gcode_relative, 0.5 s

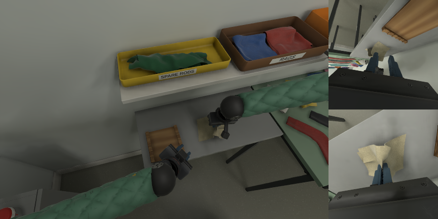R 690 -85 64, 15 -1 -99, 14 99 1, 3. L 584 108 124, 49 -54 -69, 84 51 19, 30. Base. Camera 417 211 748, 52 -9 -85, -21 -98 -3

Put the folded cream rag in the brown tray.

T1 G91 G1 X-18.6 Y-2.0 Z32.1 A0.3 B-3.0 C-0.4 S0.5
